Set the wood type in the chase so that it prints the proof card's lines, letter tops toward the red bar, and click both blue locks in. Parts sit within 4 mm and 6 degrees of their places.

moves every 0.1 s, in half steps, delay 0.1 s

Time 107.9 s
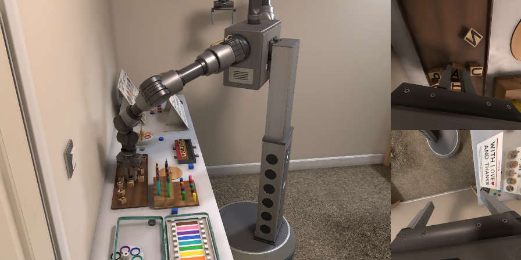C525 R542579798500600500401500489110e604515812 L424722603500600500597500476021e460607580

L536450553500468500500
L555466579500454500500
L564480595500444500500
L570488603501440498500e483510530
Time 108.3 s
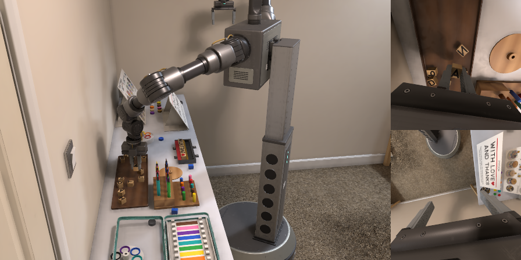C525 R543579797500600500401500489110e603515812 L432714615499600500600501502021e461605578

L571490606501438498500
L571492606500436500500
L571494604500436500500
L571496604501436498500
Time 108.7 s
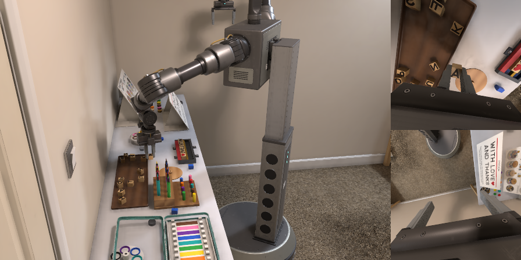C525 R542579798500600500401500489110e603515812 L447712637499600500589501545021e456610588

L571498604501438498500
L571502606500438500500
L570504603500436500500
L571506606500436500500e483532615
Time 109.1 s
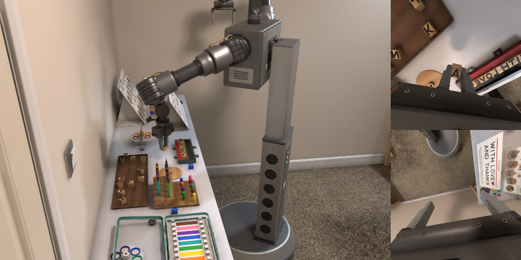C525 R542579797500600500401500489110e603515812 L462711658500600500561500579021e452618606

L571508604500438500500e484520628
L570510603500438500500e490510636
L570512603501438498500e499504642
L565510597500440500500e508504632
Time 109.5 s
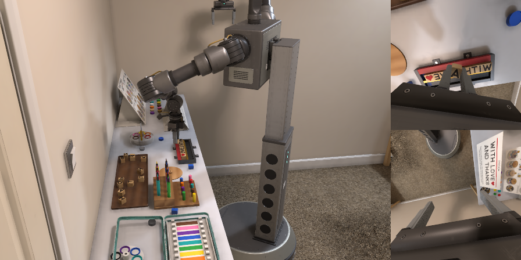C525 R542579798500600500401500489110e603515812 L477713680500600500520500598021e450621634

L559514585500448500500e521516609
L538524554500466500500
L517534523500484500500
L504528506
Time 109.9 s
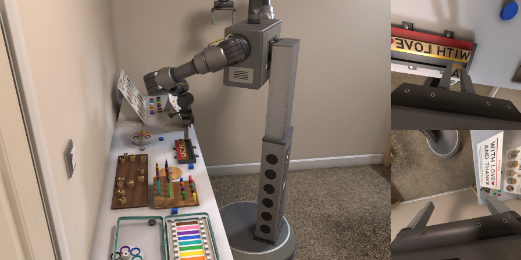C525 R543579798500600500401500489110e603515812 L487718695500600500489500599021e455626650

hold
hold
hold
L500500500
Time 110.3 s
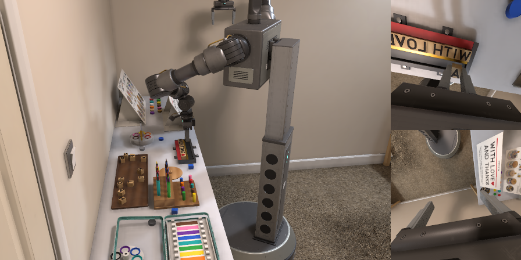C525 R542579797500600500401500489110e603515812 L487720695500600500489500599021e455627650

hold
hold
hold
hold
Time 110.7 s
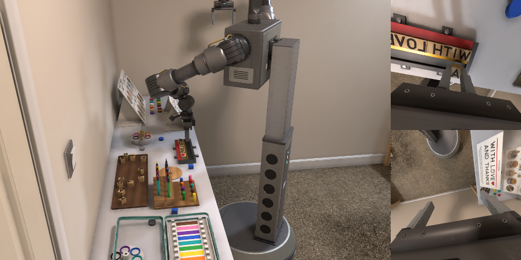C525 R543579798500600500401500489110e604515812 L487720695500600500489500599021e455627650

hold
L500502500
L498506499
L498510499
L498512499
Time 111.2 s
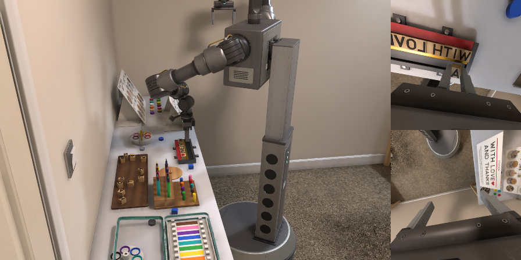C525 R543579798500600500401500489110e604515812 L487721695500600500489500599021e455627649

L500512500
L500512500
L500514500
L500510500
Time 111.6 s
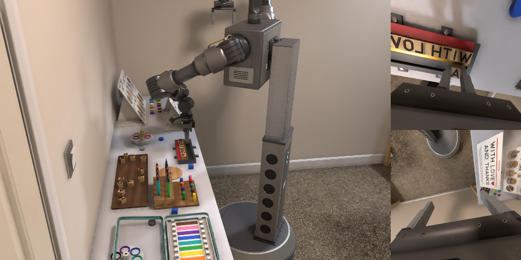C525 R543579798500600500401500489110e604515812 L487724695500600500489500599021e456629649

hold
hold
hold
L500500500500500500510
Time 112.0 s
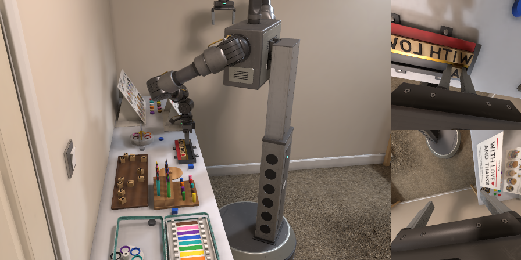C525 R543579798500600500401500489110e603515812 L487725695500600500489500599021e456629649

L500500500500500500505
hold
hold
hold
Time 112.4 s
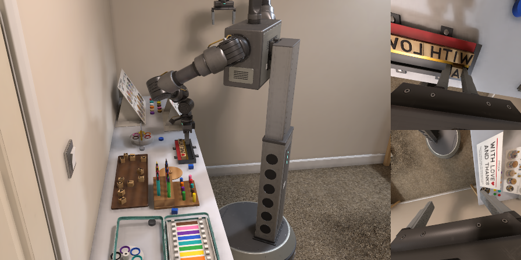C525 R543579797500600500401500489110e603515812 L487725695500600500489500599026e456629649

hold
L501494498
L501486498
L499474497
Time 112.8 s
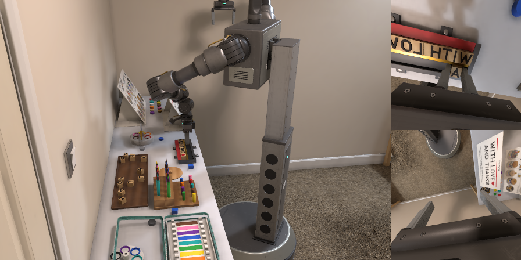C525 R543579798500600500401500489110e603515812 L487723695500600500489500599026e456629649

L495460496500502500500
L476458489500512500500
L442468473498532499500
L411478458496550499500
